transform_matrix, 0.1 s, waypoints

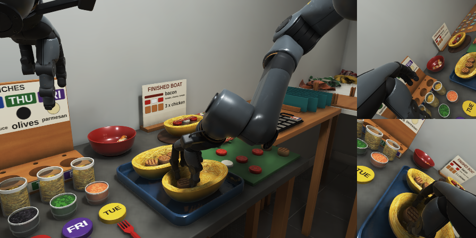R 394 89 59, 3 -1 -100, 97 -24 3, 21, tips 16 20 124, 26 71 125, 6 45 64, -14 42 57. L 481 336 299, 16 -8 -98, -86 47 -17, 75, tips 17 -1 124, 28 -93 125, 6 -92 125, -13 -40 66. Base. Camera 15 506 392, 66 -68 -31, -72 -70 1
right matrix: 0.240 0.970 0.027 0.394 0.971 -0.240 -0.007 0.089 0.000 0.028 -1.000 0.059; gripper: 0.021; thumb: 0.016 0.020 0.124; index: 0.026 0.071 0.125; middle: 0.006 0.045 0.064; ring: -0.014 0.042 0.057
left matrix: -0.481 -0.863 0.155 0.481 -0.877 0.475 -0.078 0.336 -0.007 -0.173 -0.985 0.299; gripper: 0.075; thumb: 0.017 -0.001 0.124; index: 0.028 -0.093 0.125; middle: 0.006 -0.092 0.125; ring: -0.013 -0.040 0.066
base: 0.000 0.000 0.000

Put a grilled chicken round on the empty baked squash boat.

right matrix: 0.240 0.971 0.019 0.394 0.971 -0.240 -0.008 0.089 -0.003 0.020 -1.000 0.061; gripper: 0.026; thumb: 0.016 0.016 0.124; index: 0.026 0.073 0.125; ring: -0.013 0.042 0.057
left matrix: -0.481 -0.863 0.150 0.481 -0.876 0.474 -0.086 0.337 0.003 -0.173 -0.985 0.299; ring: -0.013 -0.040 0.067
